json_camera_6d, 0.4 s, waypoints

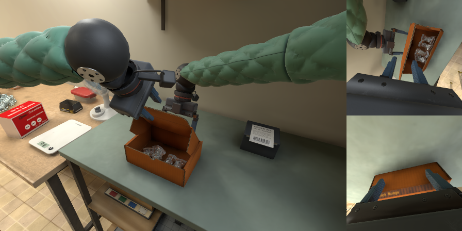R 11 61 644, -18 96 23, 89 26 -38, 110. L -53 -19 438, 27 36 89, -36 90 -25, 40. Base. Camera 452, 3 -85 -52
{"right": {"position": [0.011, 0.061, 0.644], "rotation": [0.426, -0.136, 0.894, 0.887, 0.258, -0.383], "gripper": 0.110}, "left": {"position": [-0.053, -0.019, 0.438], "rotation": [0.890, 0.257, -0.377, -0.364, 0.897, -0.250], "gripper": 0.040}, "base": [0.000, 0.000, 0.000]}

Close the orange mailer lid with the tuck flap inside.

{"right": {"position": [0.009, 0.063, 0.640], "rotation": [0.427, -0.135, 0.894, 0.887, 0.257, -0.384], "gripper": 0.110}, "left": {"position": [-0.044, -0.007, 0.467], "rotation": [0.890, 0.259, -0.376, -0.364, 0.900, -0.242], "gripper": 0.040}, "base": [0.000, 0.000, 0.001]}
